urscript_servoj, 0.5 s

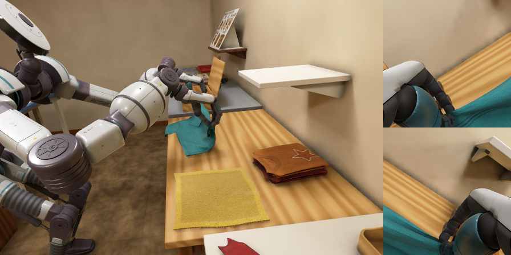R joints 108 42 -66 104 38 -77 58, 886 -143 131, 23 0 -97, 97 -1 23, 0, tips 23 53 151, 31 70 154, 6 68 153. L joints 84 35 -29 104 29 -84 32, 883 229 130, 23 -1 -97, -97 0 -23, 0, tips 24 -51 151, 30 -71 154, 6 -68 153. Torso joints 289. Base. Camera 763 -1008 493, 5 92 -40, 99 -8 -7
servoj([1.8859, 0.7299, -1.1471, 1.8076, 0.6549, -1.3390, 1.0047]) # right
rq_move(255) # right
set_thumb([0.023, 0.053, 0.151]) # right
set_index([0.031, 0.070, 0.154]) # right
set_middle([0.006, 0.068, 0.153]) # right
servoj([1.4747, 0.6067, -0.5115, 1.8179, 0.5146, -1.4713, 0.5654]) # left
rq_move(255) # left
set_thumb([0.024, -0.051, 0.151]) # left
set_index([0.030, -0.071, 0.154]) # left
set_middle([0.006, -0.068, 0.153]) # left
set_torso([0.289])
set_base([0.000, 0.000, 0.0000])

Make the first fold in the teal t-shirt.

servoj([1.8845, 0.6561, -1.1722, 1.6116, 0.7110, -1.2709, 0.9215]) # right
set_thumb([0.024, 0.070, 0.144]) # right
set_index([0.029, 0.056, 0.149]) # right
set_middle([0.006, 0.064, 0.151]) # right
servoj([1.5156, 0.5432, -0.5462, 1.6220, 0.5252, -1.4192, 0.5000]) # left
set_thumb([0.025, -0.070, 0.144]) # left
set_index([0.029, -0.057, 0.149]) # left
set_middle([0.006, -0.064, 0.151]) # left
set_base([0.000, 0.000, 0.0001])
